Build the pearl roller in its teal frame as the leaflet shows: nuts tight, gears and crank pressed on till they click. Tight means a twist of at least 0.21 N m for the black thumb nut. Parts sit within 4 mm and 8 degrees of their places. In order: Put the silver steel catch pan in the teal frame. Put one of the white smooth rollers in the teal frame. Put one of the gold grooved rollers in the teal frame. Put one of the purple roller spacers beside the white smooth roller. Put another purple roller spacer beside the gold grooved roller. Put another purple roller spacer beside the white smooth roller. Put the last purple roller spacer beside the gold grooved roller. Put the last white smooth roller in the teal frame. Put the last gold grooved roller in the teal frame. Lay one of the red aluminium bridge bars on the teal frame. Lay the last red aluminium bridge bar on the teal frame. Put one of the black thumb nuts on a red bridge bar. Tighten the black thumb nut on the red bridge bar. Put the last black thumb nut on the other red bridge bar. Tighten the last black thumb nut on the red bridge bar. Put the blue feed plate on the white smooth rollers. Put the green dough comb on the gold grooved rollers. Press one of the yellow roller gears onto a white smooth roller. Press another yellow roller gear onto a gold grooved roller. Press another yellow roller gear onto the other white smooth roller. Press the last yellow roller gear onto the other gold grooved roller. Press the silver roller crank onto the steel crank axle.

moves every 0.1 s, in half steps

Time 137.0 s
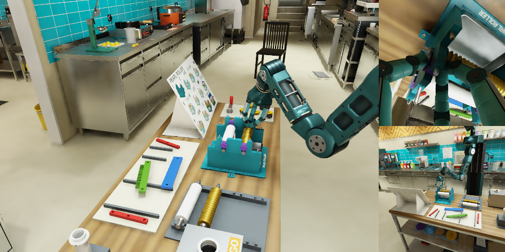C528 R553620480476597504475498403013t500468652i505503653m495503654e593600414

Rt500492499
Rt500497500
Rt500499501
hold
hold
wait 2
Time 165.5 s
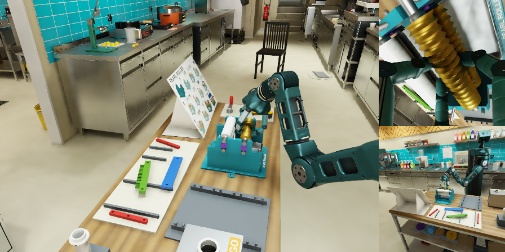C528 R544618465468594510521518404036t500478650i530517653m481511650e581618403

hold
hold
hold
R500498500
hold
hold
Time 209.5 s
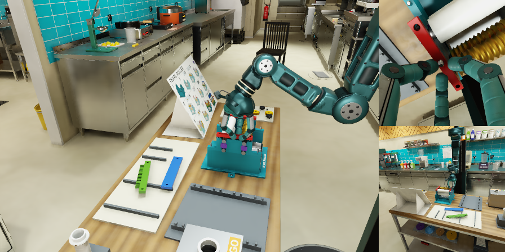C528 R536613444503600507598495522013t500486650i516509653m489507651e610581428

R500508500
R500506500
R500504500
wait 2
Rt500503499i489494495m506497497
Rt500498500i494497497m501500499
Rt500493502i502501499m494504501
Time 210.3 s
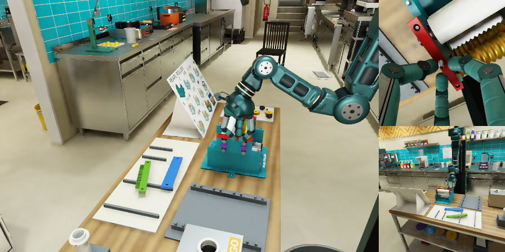C528 R536614444503600507598495522015t500485650i516509653m488507651e610581428

Rt500490502i505503500m490505502
Rt500490502i505503500m490506502
Rt500494501
Rt500498500m497501500
hold
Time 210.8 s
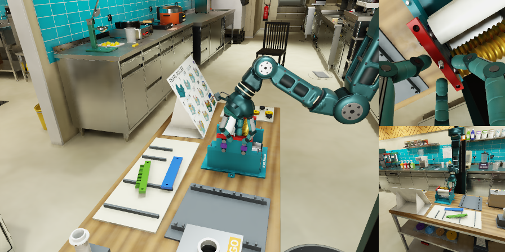C528 R536614444503600507598495522033t500475652i521512653m478513652e610581428

R500490500t500501500
R500468500
R500454500506490499500
R499462498522470500500
R498476496538450499500
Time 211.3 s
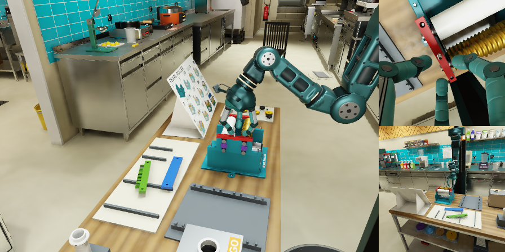C528 R535606444501598518594493535033t500476653i521512653m479512652e608580428

R497480495547438499500
R496480497550434497500
R496484502550432497500
R496488504550432497500
R496490504550432497500
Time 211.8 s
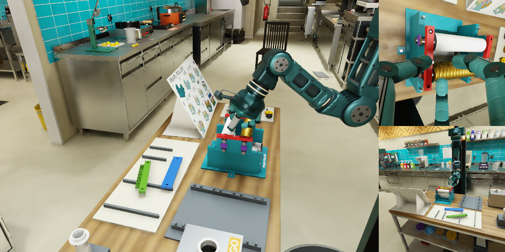C528 R534601445480581555559465573033t500476653i521512653m478512652e612581425

R496490504552432496500
R496492504552432496500
R494492505551434494500
R493494504553434494500
R490494503553434494500
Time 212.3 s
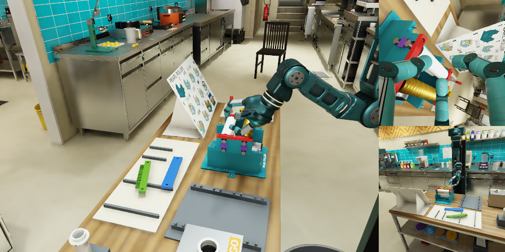C528 R531599447446554564511428569033t500476653i521512653m478512652e623582424

R490494503552434492500
R489492501554434491500
R489494496553434489500
R488494495553434489500
R486494494555434488500
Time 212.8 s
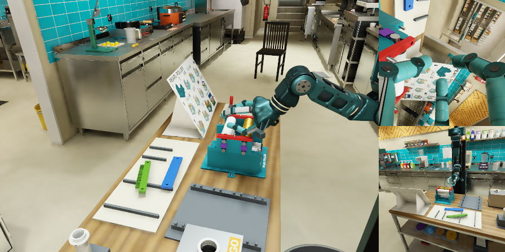C528 R528596446416534543474406523033t500476653i521512653m478512652e633582424

R485494492555436488500
R486494489556436487500
R487494487556438487500
R486494485556438487500
R485496483556438487500
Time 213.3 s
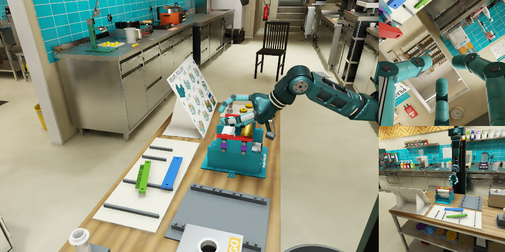C528 R523595442405532506469415458033t500476653i521512653m478512652e635581423

R485496483557438485500
R484496481559440484500
R483494479560440486500
R485496479558440486500
R485496479557440485500
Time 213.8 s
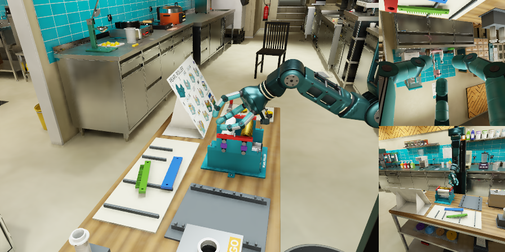C528 R520594436416549477497453412033t500476653i521512653m478512652e629582424

R487496478559442484500
R486496476562442485500
R485496474562442485500
R485496474562442485500
R486498471560442486500
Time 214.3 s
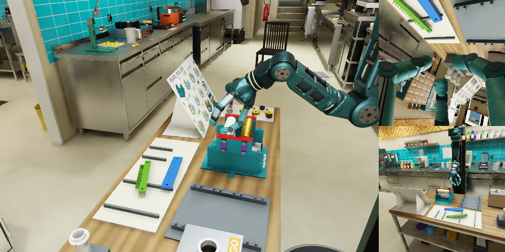C528 R516594429439575473543502410033t500476653i521512653m478512652e618582425

R486498471560442486500
R487498473560446486500
R490496476555450486500
R492498479547458487500
R494500483536466491500
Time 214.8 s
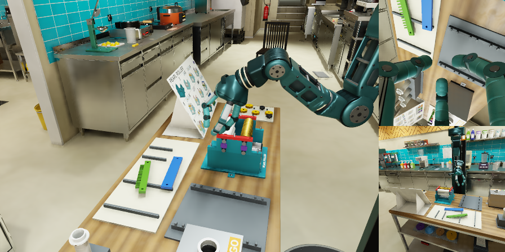C528 R514594423459591491578530445033t500476653i521512653m478512652e609580423

R496500488524476495500
R499498494513488498500
hold
hold
hold
B499500499
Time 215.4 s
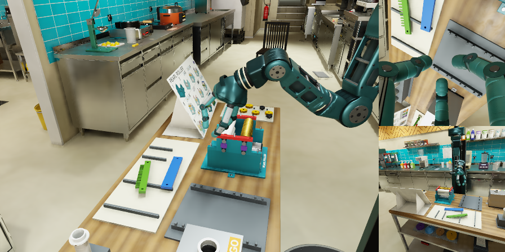C528 R513594422461592496583533454033t500476653i521512653m478512652e607580423

B496500492
B491500482
B485500471
R505498502 B480501461
R505498502 B474501450
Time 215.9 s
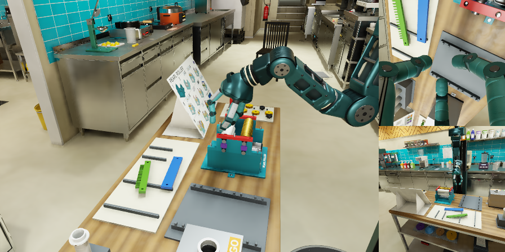C528 R521594432461592499578533447033t500476653i521512653m478512652e613580424

B470502442
B466502435
R501498502 B463502429
B460503424
B458503419
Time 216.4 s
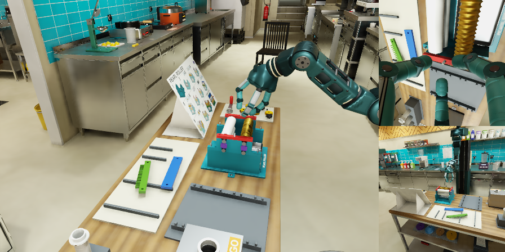C528 R546594456462592509562533429033t500476653i521512653m478512652e632580424

B457503418
B457503418
B457504417
B458503419
B460503424
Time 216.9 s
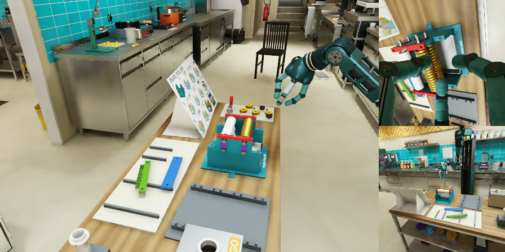C528 R578593472465592519541533415033t500476653i521512653m478512652e654580418

B462503429
B465503434
R498502499 B469502443
B474502452
R496502501 B479501461
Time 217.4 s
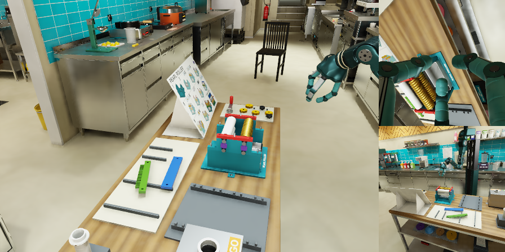C528 R610593479471592527519533408033t500476653i521512653m478512652e670580408

B484501470
B489501480
R498500502 B495501489
R498500500
hold
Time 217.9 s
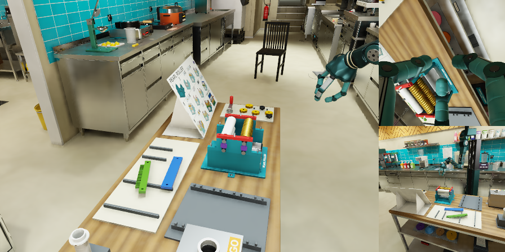C528 R616593479472592529514533407033t500476653i521512653m478512652e673580405

R498502502
hold
hold
hold
B504500501
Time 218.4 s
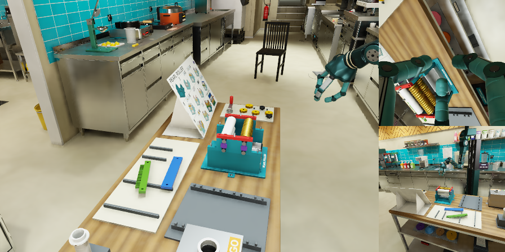C528 R616593479472592529514533407033t500476653i521512653m478512652e673580405

B512500501
B523500501
B534500500
B544500499
B552500500
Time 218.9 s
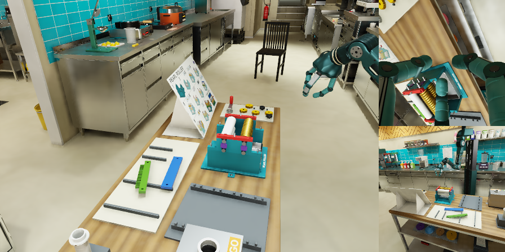C528 R608593493472592528515533407033t500476653i521512653m478512652e668580417

B558500501
B564500502
B568499503
B570500504
B571500506
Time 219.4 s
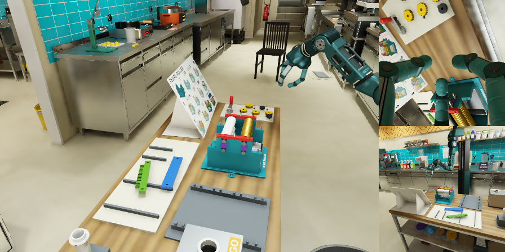C528 R594593524472592528517533407033t500476653i521512653m478512652e655580448

B570500505
B567499504
B562500505
B556500506
B548500505
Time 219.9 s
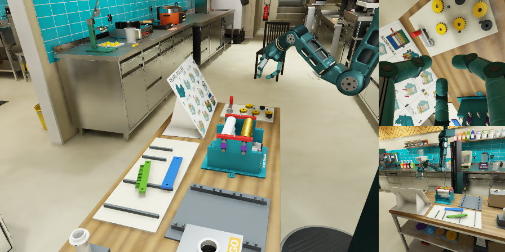C528 R580594553471592527518533407033t500476653i521512653m478512652e641580479

B539500503
B530500503
B519500502
B509500501
hold
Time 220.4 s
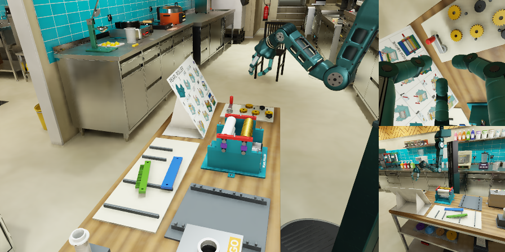C528 R574594563471592527519533407033t500476653i521512653m478512652e636580492

hold
hold
hold
hold
hold
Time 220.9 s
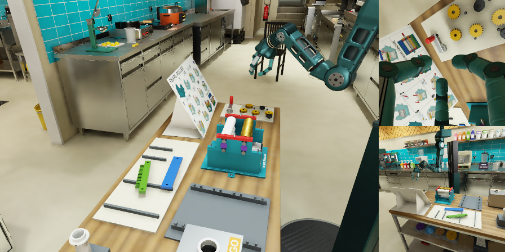C528 R574594563471592527519533408033t500476653i521512653m478512652e636580491

hold
hold
E501500
E515500
E543500
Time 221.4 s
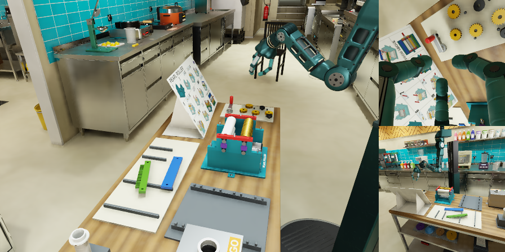C528 R575593562471592527519533408033t500476653i521512653m478512652e636580491

E578500
E608500
E627500
E629500
E615500
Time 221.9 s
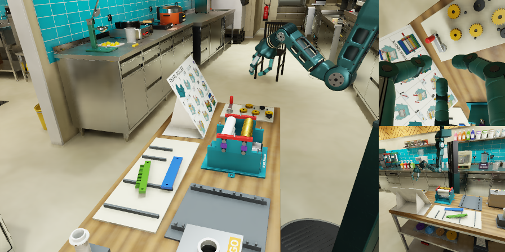C528 R574594562471592527519533408033t500476653i521512653m478512652e636580491

E585500
hold
hold
hold
hold
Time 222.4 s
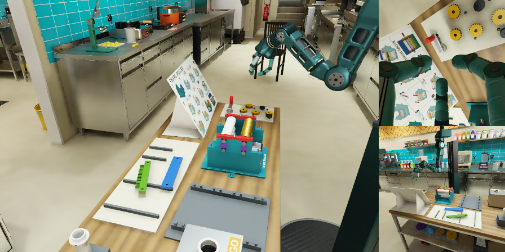C528 R575594562471592527519533408033t500476653i521512653m478512652e636580491

hold
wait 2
R510518493495500496500t500496500i503502500m497502500
R523540483491500491500
R534562475487500484500t500497500
R542574468483502482500
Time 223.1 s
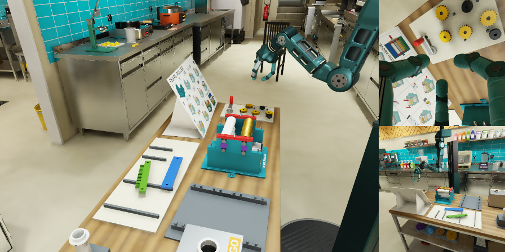C528 R579601559477595522521527406039t500472653i524514653m476514652e638581489

R546586464481502478500
R549594460479500477500
R545590462480500479500
R538580470483500482500
R527566479487500484500
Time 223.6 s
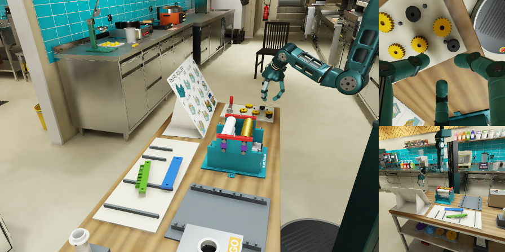C528 R591624549495600505523506403040t500472653i524514653m475514652e644582484

R516552487490500490500
R506530494494500494500
hold
hold
hold
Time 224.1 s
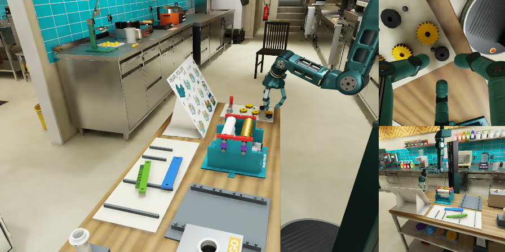C528 R593631548500600500523500403040t500472653i524514653m475514652e644582484

hold
R501498502498516501500
R501496502498534501500
R498496501497552499500
R500496500497562499500
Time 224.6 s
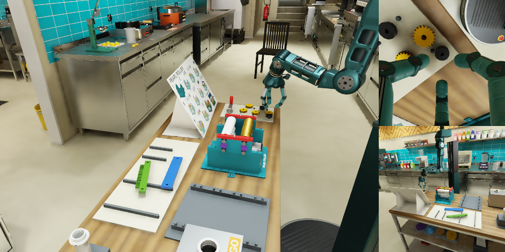C528 R593630548500600499496499400040t500472653i524514653m475514652e641581486

R500494500500572500500
R500496500499578498500
R497498499499576498500
R499500498501568497500
R499504498502552499500
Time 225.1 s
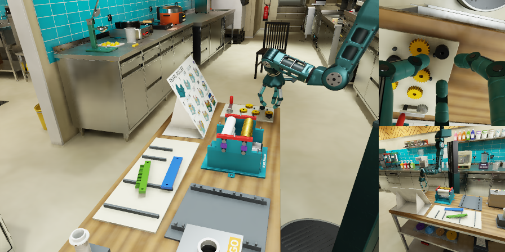C528 R593630547500600500437500423040t500472653i524514653m475514652e633580492

R499508498500538500500
R500506500500522500500
hold
hold
hold
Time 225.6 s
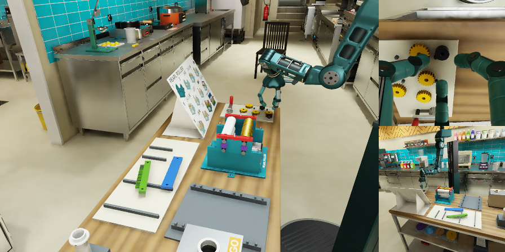C528 R593631547499600500427500432040t500472653i524514653m475514652e631579494

R499520498
R499540498499498498500
R501554497
R500552500
R500544500
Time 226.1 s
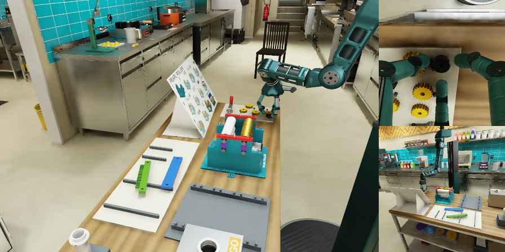C528 R593642547500600499428500431040t500472653i524514653m475514652e631579494

R500530500
R500516500
hold
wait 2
Rt500505500i495497500m504498500
hold
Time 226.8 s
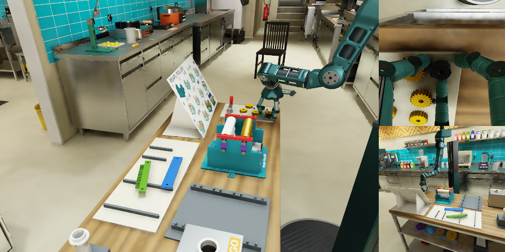C528 R593644547500600500428500431038t500473653i524514653m476514652e631579494

Rt500505500
Rt500505500i495497500m504498500
Rt500505500i495497500m504498500
Rt500505500i495497500
Rt500503500i495497500m504498500
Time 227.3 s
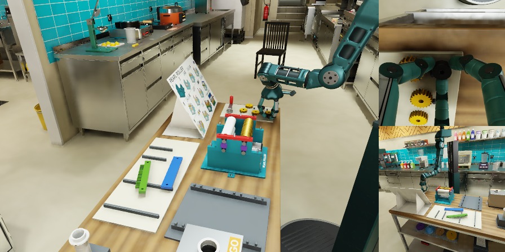C528 R593644547500600500428500431024t500480653i517510654m481511653e631579494

Rt500504498i495497497m504498498
Rt500508496i490494494m509495495
Rt500511494i485492491m514492492
Ri486492492m513492493
Rm512493494
hold
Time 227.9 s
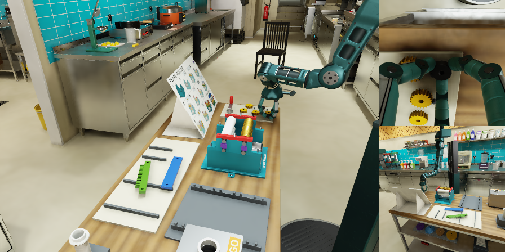C528 R593645547500600500428500431022t500481652i516509652m482510651e631579494

hold
R499476498500498500500
R494450494500490500500
R478434480499470498500
R460430460497450499500
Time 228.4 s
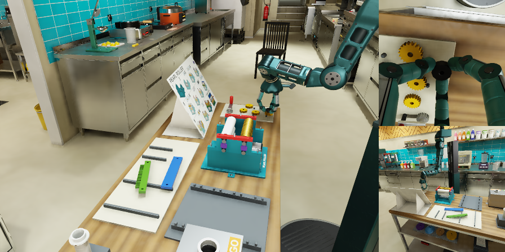C528 R590634544501600499438500421022t500481652i516509652m482510651e632579492

R443428442497438499500
R434430429497434499500
R429436420497436499500
R427440417496440502500
R426444415496440502500
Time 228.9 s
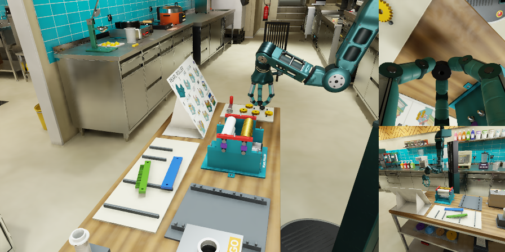C528 R572617525501600498490499400022t500481652i516509652m482510651e629579487

R427446412496440502500
R431450410496442502500
R432452407496442502500
R436456403496442502500
R436458398497442504500
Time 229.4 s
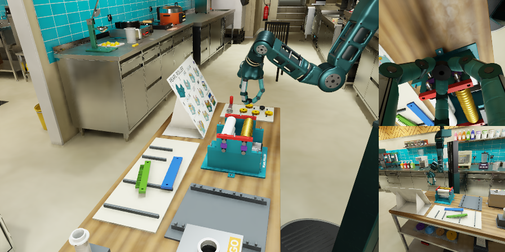C528 R554604500502600498543497410022t500481652i516509652m482510651e620577482

R440466394497442504500
R445476391497442504500
R449484389499442503500
R451490385499442503500
R457498382499440503500
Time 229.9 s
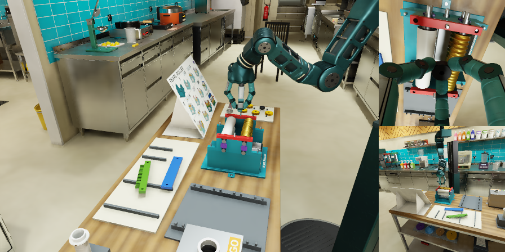C528 R540599471501600498583498444022t500481652i516509652m482510651e612573473

R462504384499440503500
R468512395499440503500
R475520409501442502500
R484526436501450502500
R491528462499462503500
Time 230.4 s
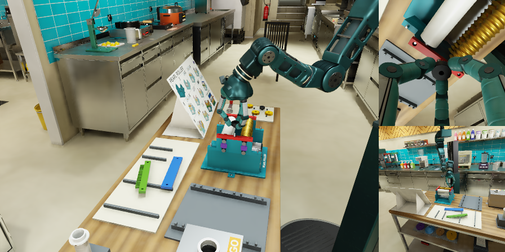C528 R533603448500600501600500491022t500481652i516509652m482510651e608571466

R496518484498480501500
R501508497
hold
hold
hold
hold
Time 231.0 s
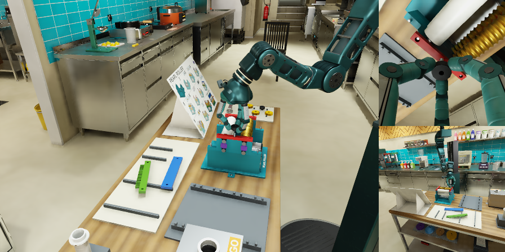C528 R533605447500600500600500496022t500481652i516509652m482510651e609571466

R500500500498500501500
R500502500496498502500
R501506502496498502500
R503510501
R502510499
